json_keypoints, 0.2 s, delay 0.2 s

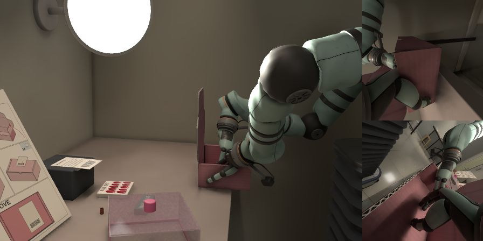R 467 -144 797, 18 -5 -98, -1 100 -5, 31, tips 12 18 104, 17 63 105, 4 61 105. L 489 -30 802, 73 2 -68, -6 100 -3, 19, tips 9 -24 104, 17 -57 105, 3 -54 105. Base. Camera 424 884 1120, 16 -97 -17, -99 -17 3
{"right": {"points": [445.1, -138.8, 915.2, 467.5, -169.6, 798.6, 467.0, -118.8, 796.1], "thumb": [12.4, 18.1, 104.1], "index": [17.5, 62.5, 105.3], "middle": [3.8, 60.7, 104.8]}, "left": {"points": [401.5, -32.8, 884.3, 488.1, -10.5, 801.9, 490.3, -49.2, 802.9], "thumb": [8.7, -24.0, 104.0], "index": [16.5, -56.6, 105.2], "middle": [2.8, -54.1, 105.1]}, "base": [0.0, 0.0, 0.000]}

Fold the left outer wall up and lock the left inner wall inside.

{"right": {"points": [446.2, -139.8, 907.1, 468.0, -171.6, 791.0, 467.3, -123.8, 787.6], "thumb": [12.6, 18.2, 104.1], "index": [19.6, 56.3, 105.3], "middle": [3.8, 60.4, 104.9]}, "left": {"points": [404.5, -30.0, 877.4, 491.4, -14.5, 795.2, 492.8, -38.5, 795.7], "thumb": [13.7, -32.2, 102.0], "index": [17.7, -49.2, 104.1], "middle": [3.1, -49.5, 103.8]}, "base": [-0.1, 0.0, 0.000]}
